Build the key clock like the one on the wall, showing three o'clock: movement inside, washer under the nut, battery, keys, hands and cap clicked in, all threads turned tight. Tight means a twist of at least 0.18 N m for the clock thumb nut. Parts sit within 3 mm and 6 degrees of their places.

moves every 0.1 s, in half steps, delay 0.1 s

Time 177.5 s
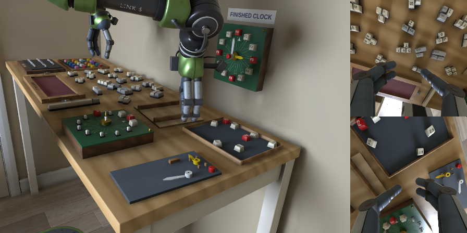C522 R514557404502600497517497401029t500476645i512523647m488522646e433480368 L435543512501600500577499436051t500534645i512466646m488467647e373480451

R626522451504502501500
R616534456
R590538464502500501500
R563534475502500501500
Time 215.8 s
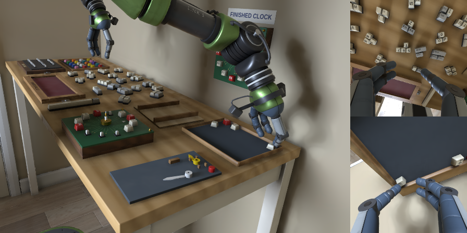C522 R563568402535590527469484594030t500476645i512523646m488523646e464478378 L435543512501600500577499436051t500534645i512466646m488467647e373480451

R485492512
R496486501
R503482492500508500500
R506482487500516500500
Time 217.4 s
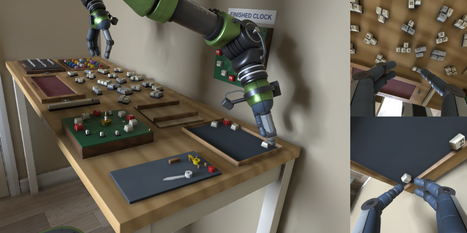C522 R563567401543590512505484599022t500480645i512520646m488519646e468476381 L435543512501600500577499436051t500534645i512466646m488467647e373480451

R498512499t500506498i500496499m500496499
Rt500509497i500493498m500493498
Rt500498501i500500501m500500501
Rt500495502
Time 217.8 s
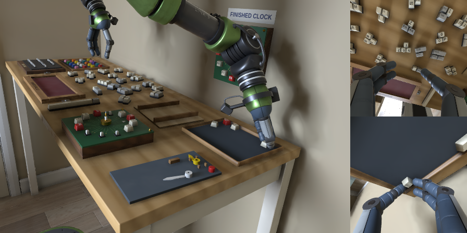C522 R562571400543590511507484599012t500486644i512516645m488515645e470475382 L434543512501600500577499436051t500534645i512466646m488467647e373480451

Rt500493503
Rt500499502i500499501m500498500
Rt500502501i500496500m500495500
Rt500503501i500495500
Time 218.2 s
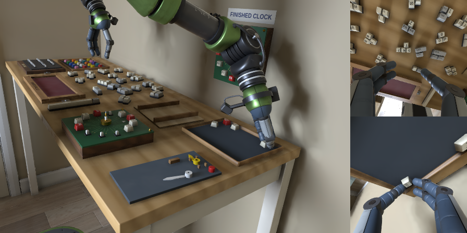C522 R562570401543590511507484599014t500485645i512516647m488515647e470475382 L434543512501600500577499436051t500534645i512466646m488467647e373480451

R499502497t500505500i500495500m500495500
Rt500505500i500494500m500495500
Rt500500499i500499500m500495500
Ri500499499m500495500
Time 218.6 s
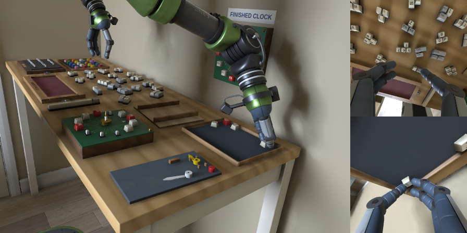C522 R562570401543590512507484599007t500488646i512514647m488509647e470475382 L434543512501600500577499436051t500534645i512466646m488467647e373480451

Rt500504499i500497499m500499500
Rt500508498i500495498m500498498
Rt500511497i500492498m500496498
Ri500491497m500496497
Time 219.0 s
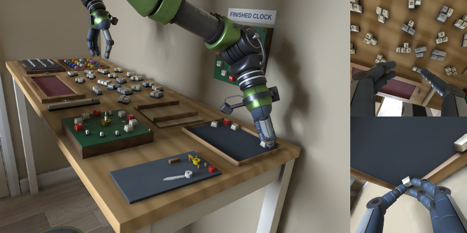C522 R563570401543590512507484598004t500489645i512514647m488506646e470475382 L434543512501600500577499436051t500534645i512466646m488467647e373480451

R499498497
R496492499t500507497
R489480501500496500500
R473464504500488500500t500504498m500502501
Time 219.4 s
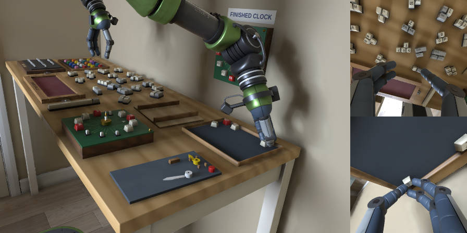C522 R562570401543590512507484599001t500491645i512515647m488503644e470476382 L435543512501600500577499436051t500534645i512466646m488467647e373480451

R444454509500472500500t500502500i500492498m500503502
R413450515500456500500
R384456521502444501500t500503499
R368462524502436501500t500505498i500492497m500499500
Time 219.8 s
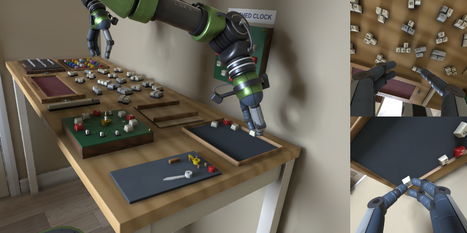C522 R553563403540590519490484598003t500489646i512514647m488505645e458479377 L435543512501600500577499436051t500534645i512466646m488467647e373480451

R361472526502430501500t500506497i500491497
R358482529502426501500t500507497m500498499
R358490529502426501500t500507497i500490496m500498499
R356494528504426501500t500507497i500489496
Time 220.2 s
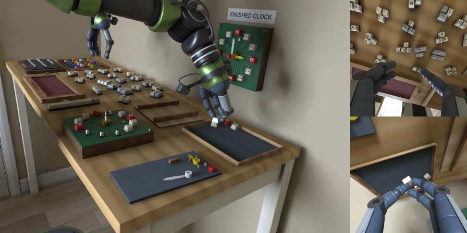C522 R529558408528590533451483586002t500490645i512514648m488504645e435480366 L434543512501600500577499436051t500534645i512466646m488467647e373480451

R356494528504426501500
R356494528501426503500
R358494529501428503500
R357496531501428503500
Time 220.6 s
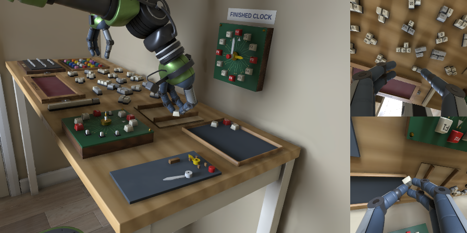C522 R507557413513590542423482561001t500490645i512514648m488503644e419476354 L434543512501600500577499436051t500534645i512466646m488467647e373480451

R357496531501428503500
R359498531501426503500
R363500531501430503500
R373504528501434504500
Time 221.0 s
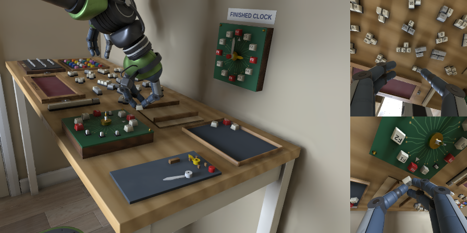C522 R479556419491590542403482519001t500490645i512514648m488503644e414471340 L434543512501600500577499436051t500534645i512466646m488467647e373480451

R400510522501450504500
R432514515501466503500
R463514509501482503500
Rt500503499i500490496m500501500
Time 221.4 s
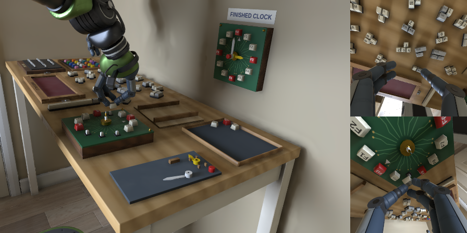C522 R463558422479590538402481491001t500490645i512514648m488503644e421469330 L434542512501600500577499436051t500534645i512466646m488467647e373480451

Rt500501500i500492497m500503501
hold
Rt500503499
Rt500505498
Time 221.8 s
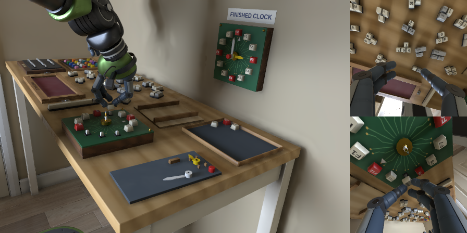C522 R462559423477590538403480489004t500489646i512514647m488505645e422469330 L434543512501600500577499436051t500534645i512466646m488467647e373480451

R498504499499494502500i500492497m500499500
R499510502501490504500
R499514504501490504500t500505498
R499514502
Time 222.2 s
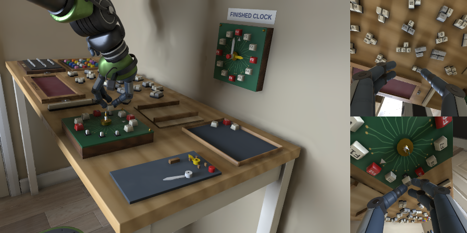C522 R462560423474589537403478485003t500489646i512514647m488505645e422469331 L434543512501600500577499436051t500534645i512466646m488467647e373480451

R499514502
R500514500
R500514500
R500514500
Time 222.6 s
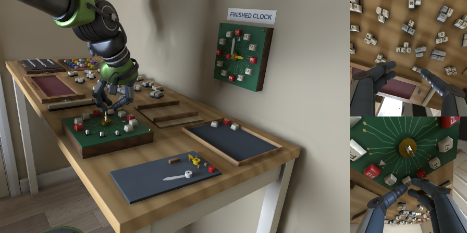C522 R462562423473589537404478484003t500489646i512514647m488504645e421470333 L434543512501600500577499436051t500534645i512466646m488467647e373480451

R498514499
R498512499
R499510497t500505498i500489496m500499499
Rt500506498i500488496m500498499
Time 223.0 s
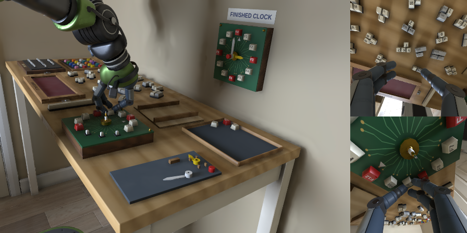C522 R462564424473589537404478484003t500490645i512515647m488504645e422470334 L434542512501600500577499436051t500534645i512466646m488467647e373480451

Rt500507497i500487495m500497498
Rt500508497i500486495m500497499
Rt500509496i500485494m500497498
R499504497t500508497i500487495m500498499
R499494497t500503499i500495499m500499500
R499482497t500499500i500501500m500502501
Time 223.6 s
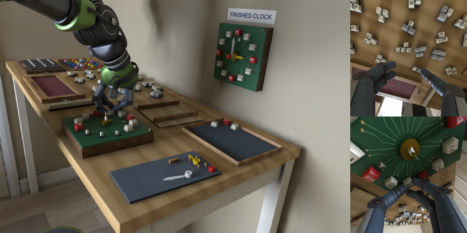C522 R462564424473589537404478484000t500491645i512515647m488501643e422471334 L434543512501600500577499436051t500534645i512466646m488467647e373480451

R513470500500508500500t500498500i500502500m500503501
R531462502501518498500t500497500i500503500m500505501
R565464507501536496500t500494500i500505500m500508501
R596472510501554496500t500491500i500506499m500514501
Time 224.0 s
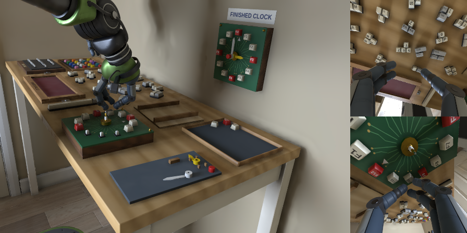C522 R464560424475589538403478487004t500489645i512516647m488504644e420470333 L434543512501600500577499436051t500534645i512466646m488467647e373480451

R623480517502568494500t500492500i500503499m500513501
R637490518502576494500m500510502
R644496518501580492500
R646500519499582491500t500499501m500503501
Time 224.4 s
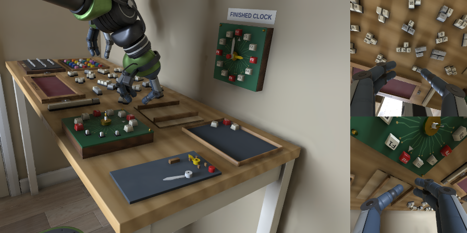C522 R483556426492589545404480522022t500480645i512521646m488517646e420473342 L434542512501600500577499436051t500534645i512466646m488467647e373480451

R645502520497582491500
R647502521496580492500
R645506520496580492500
R644510522496580494500
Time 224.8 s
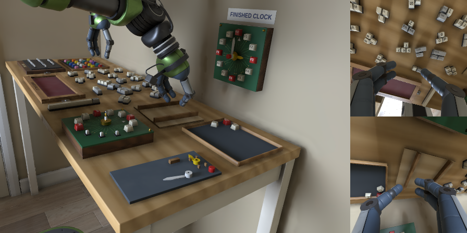C522 R508557429517589542425484564025t500479646i512521646m488520647e430479356 L434543512501600500577499436051t500534645i512466646m488467647e373480451

R637520520496578494500
R628530519496572494500
R602534515495558496500
R575532510495542496500
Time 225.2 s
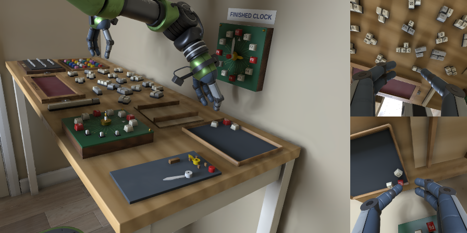C522 R533560432536589528460487591025t500479646i512521646m488520647e448480375 L435543512501600500577499436051t500534645i512466646m488467647e373480451

R540520505496524499500
R516510501
L497498497
hold
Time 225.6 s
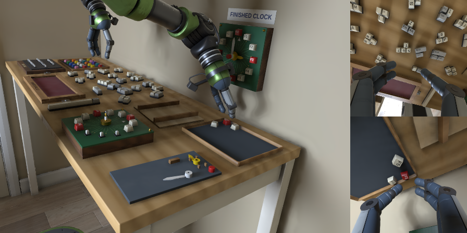C522 R543564434542589519478490597025t500479646i512521646m488520647e459478386 L435543512501600500577499436051t500534645i512466646m488467647e373480451

hold
R496508499
R496516499
R496520499
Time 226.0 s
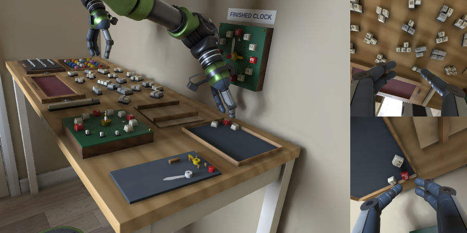C522 R543565434542589518479490597025t500479646i512521646m488520647e459478386 L434543512501600500577499436051t500534645i512466646m488467647e373480451

R497516497
R501510492
R504504487
R510502482
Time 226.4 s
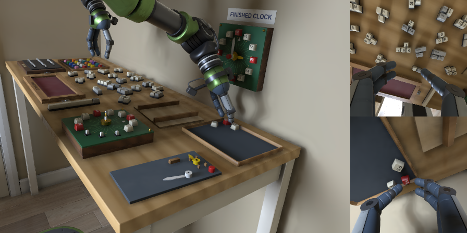C522 R543568433542589518479490597025t500479646i512521646m488520647e460477387 L434543512501600500577499436051t500534645i512466646m488467647e373480451

R511500480
R509500480
R506500481
R502500480
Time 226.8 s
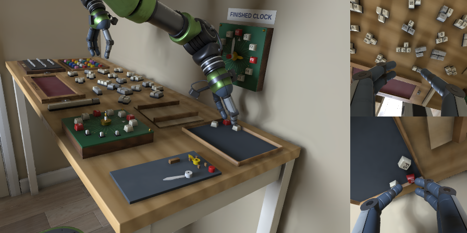C522 R545568430541589518479490597025t500479646i512521646m488520647e460477386 L434543512501600500577499436051t500534645i512466646m488467647e373480451

R502498480
R500492487i500499500
R499484497503504499500
R495480509508516501500
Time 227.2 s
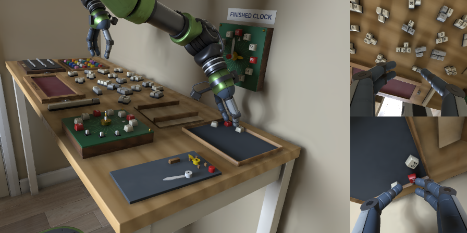C522 R545568427541589518479490597025t500479646i512521646m488520647e459478384 L434543512501600500577499436051t500534645i512466646m488467647e373480451

R491480514513530500500
R492486512512528502500
hold
hold
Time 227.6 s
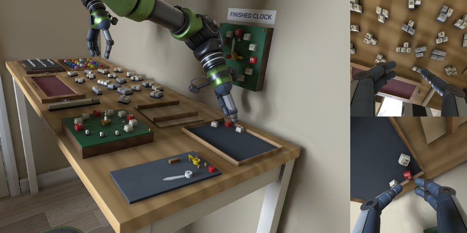C522 R545565429544588518491484598024t500479646i512520646m488520647e459478385 L434543512501600500577499436051t500534645i512466646m488467647e373480451

hold
R498512499500496500500t500503500i500497500m500497500
R497528501500492500500t500504499i500498500
R497534501t500503500i500497500
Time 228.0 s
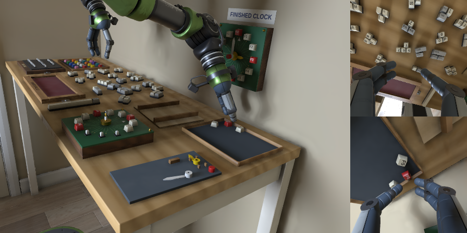C522 R544565430544588518493483598024t500479646i512520646m488520647e459478385 L434543512501600500577499436051t500534645i512466646m488467647e373480451

R499528502t500504498m500497499
Rt500500501m500499500
R498506499t500499500
hold
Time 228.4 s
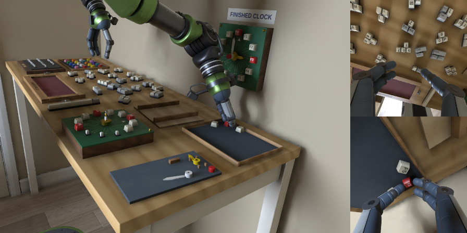C522 R544570430543588519490484598016t500484645i512517646m488517646e461477387 L434543512501600500577499436051t500534645i512466646m488467647e373480451

hold
Rt500498501
Rt500502501i500496500m500496500
Rt500503501m500495500
Rt500504500i500496500m500495500
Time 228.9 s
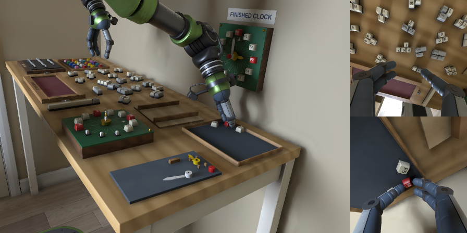C522 R544570430543588519490484598016t500483645i512516646m488516647e461477387 L434543512501600500577499436051t500534645i512466646m488467647e373480451

Rt500505500i500495500m500495500
Rt500506500m500495500
Rt500501500i500501500m500495500
Rt500499500i500501500m500495500
